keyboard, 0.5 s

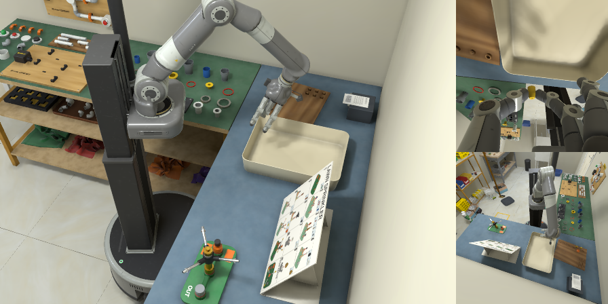R 148 1236 1475, -39 91 12, -25 2 -97, 10, tips 0 -18 175, 30 95 176, 0 15 177, -30 95 176. Base. Camera 1413, 0 71 70, 100 0 0

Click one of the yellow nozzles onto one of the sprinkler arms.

> a56 r18 s124 i8 q13 l18 x10
